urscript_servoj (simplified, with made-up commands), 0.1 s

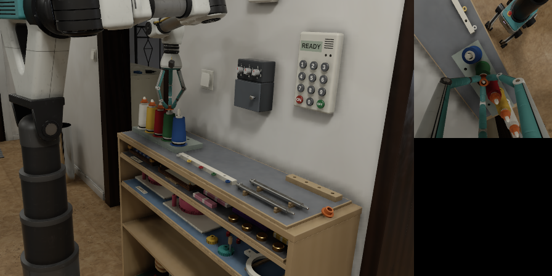R joints 97 11 -104 91 98 -77 -29, 568 75 171, -2 1 -100, -30 96 2, 17, tips 0 -12 199, 13 7 199, -15 8 199. Torso joints 437. Base. Camera -459 -1007 477, 73 63 -28, 66 -75 3
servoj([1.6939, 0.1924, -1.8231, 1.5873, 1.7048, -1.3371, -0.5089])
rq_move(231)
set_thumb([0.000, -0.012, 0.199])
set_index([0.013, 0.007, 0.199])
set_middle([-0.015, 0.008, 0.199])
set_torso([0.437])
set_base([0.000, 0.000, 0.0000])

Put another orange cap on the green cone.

servoj([1.6850, 0.1900, -1.8359, 1.5882, 1.6949, -1.3223, -0.5048])
rq_move(253)
set_thumb([0.000, -0.006, 0.197])
set_index([0.005, 0.003, 0.196])
set_middle([-0.006, 0.003, 0.196])
